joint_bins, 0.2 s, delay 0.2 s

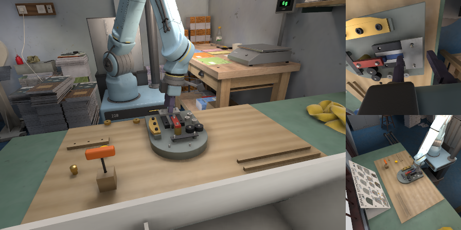R joints -40 27 -15 122 -15 41 107, 430 163 77, 1 -17 -98, -100 -5 0, 45. Torso joints 507. Camera 1021 46 349, -88 19 -44, 23 97 -4

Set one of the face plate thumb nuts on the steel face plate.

151 117 148 142 122 111 66 161 128
